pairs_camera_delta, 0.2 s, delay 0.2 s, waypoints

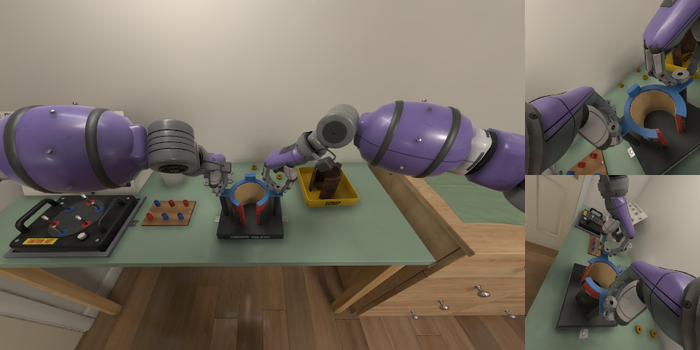R 43 32 485, 0 75 67, -91 -27 31, 19, tips 15 29 124, 23 63 125, 6 62 125, -10 43 56. L -117 33 484, 0 74 67, -10 67 -74, 18, tips 16 -29 124, 24 -61 125, 6 -62 125, -10 -43 57. Base. Head 0 42. Camera 1303, 0 -74 -67

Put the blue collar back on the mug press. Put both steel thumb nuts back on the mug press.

R: position x=+0 y=+1 z=+0 rotation rx=+0.0 ry=+27.5 rz=+24.6 grip=-15 thumb thumb_x=+3 thumb_y=+12 thumb_z=-3 index index_x=-1 index_y=-5 index_z=-2 middle middle_x=-1 middle_y=-5 middle_z=-2 ring ring_x=+0 ring_y=-1 ring_z=+0 | L: position x=+0 y=+1 z=+0 rotation rx=-0.3 ry=+27.6 rz=+25.0 grip=-15 thumb thumb_x=+0 thumb_y=-5 thumb_z=-1 index index_x=+0 index_y=+3 index_z=-1 middle middle_x=+0 middle_y=+1 middle_z=+0 ring ring_x=+0 ring_y=+1 ring_z=+3 | base forward=+0 left=+0 turn_left=+0.0
